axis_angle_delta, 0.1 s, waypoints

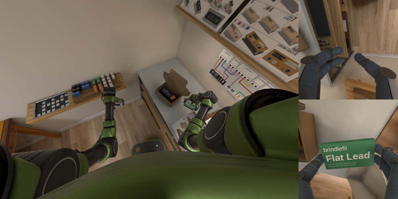R 400 -449 160, -1 -1 -100, -76 -65 2, 95, tips 0 -56 146, 12 56 147, -12 56 147. L 516 170 188, 8 -37 -93, -2 93 -37, 23, tips 0 21 146, 12 -19 147, -12 -20 147. Base. Camera 96 -12 995, 46 -8 -89, -18 -98 0

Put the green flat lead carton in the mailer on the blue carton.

right position: 7.9 7.7 -0.9; rotation: 0.06 -0.14 -0.99 3.4; gripper: 8.0; thumb: 0.0 1.3 0.1; index: 0.0 -1.1 0.1; middle: 0.0 -1.0 0.1
left position: 0.0 0.0 0.0; rotation: 0.66 -0.26 0.70 0.1; gripper: 2.4; thumb: 0.0 0.0 -0.1; index: 0.0 0.0 0.0; middle: 0.0 0.0 0.0
base: 0.0 0.0 0.0
